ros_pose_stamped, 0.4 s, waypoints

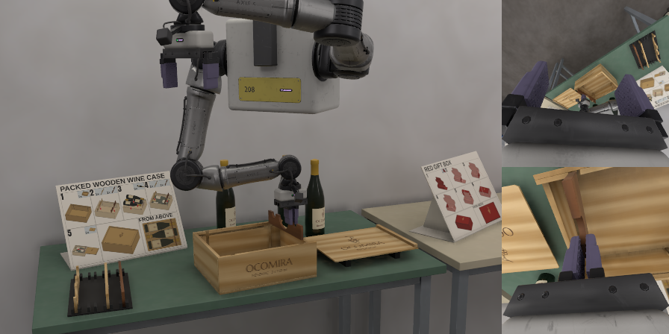R -30 6 174, 4 4 -100, 80 -59 0, 7. L 607 110 663, 0 0 -100, 0 -100 0, 94. Base. Camera 1602 873 748, -83 -52 -21, -52 85 -2
right_pose: {position: {x: -0.0304, y: 0.0060, z: 0.1740}, orientation: {x: -0.892, y: -0.451, z: -0.027, w: 0.011}}
right_gripper: {position: 0.0069}
left_pose: {position: {x: 0.6072, y: 0.1105, z: 0.6630}, orientation: {x: 1.000, y: 0.000, z: 0.000, w: 0.000}}
left_gripper: {position: 0.0940}
base: {forward: 0.0000, left: 0.0000, turn_left: 0.000}

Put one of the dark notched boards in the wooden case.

right_pose: {position: {x: -0.0313, y: 0.0054, z: 0.1610}, orientation: {x: -0.892, y: -0.451, z: -0.021, w: 0.009}}
right_gripper: {position: 0.0000}
